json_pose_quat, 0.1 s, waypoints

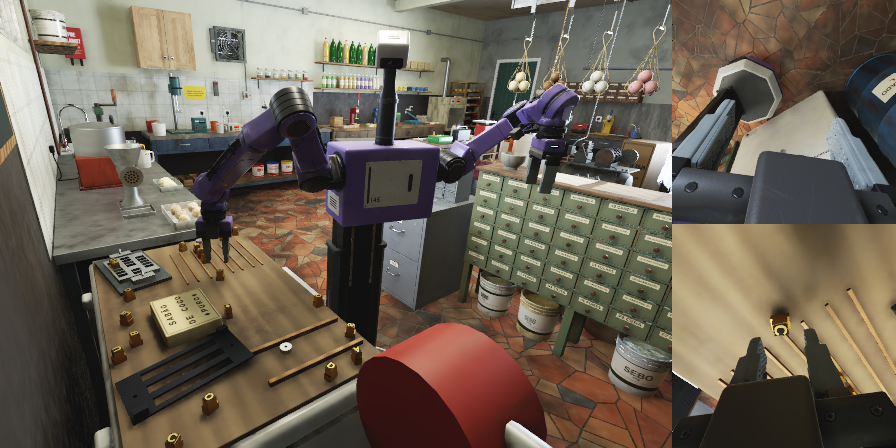R 84 -541 86, 0 -1 -100, -22 -98 1, 40. L 400 291 337, 1 0 -100, 87 -50 1, 94. Base. Camera 1085 -561 562, -87 34 -36, 35 94 3
{"right": {"position": [0.084, -0.541, 0.086], "rotation": [0.004, 0.994, -0.110, 0.001], "gripper": 0.040}, "left": {"position": [0.400, 0.291, 0.337], "rotation": [0.003, 0.866, 0.501, 0.002], "gripper": 0.094}, "base": [0.000, 0.000, 0.000]}

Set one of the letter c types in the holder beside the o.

{"right": {"position": [0.087, -0.539, 0.072], "rotation": [-0.001, 0.993, -0.116, 0.001]}, "left": {"position": [0.400, 0.290, 0.338]}, "base": [0.000, 0.000, -0.001]}
